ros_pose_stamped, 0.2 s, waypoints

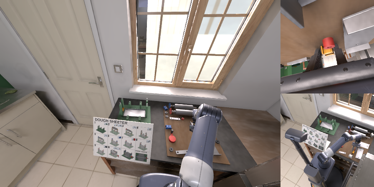R 432 -263 28, -73 0 -68, 0 -100 -1, 35. Base. Camera 28 161 798, 78 8 -61, 10 -99 0
pose: {position: {x: 0.4316, y: -0.2633, z: 0.0282}, orientation: {x: -0.916, y: -0.003, z: 0.400, w: 0.002}}
gripper: {position: 0.0348}
base: {forward: 0.0000, left: 0.0000, turn_left: 0.000}

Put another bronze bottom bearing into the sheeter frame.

pose: {position: {x: 0.4318, y: -0.2633, z: 0.0288}, orientation: {x: -0.916, y: -0.003, z: 0.400, w: 0.002}}
gripper: {position: 0.0128}
base: {forward: 0.0000, left: -0.0008, turn_left: 0.000}
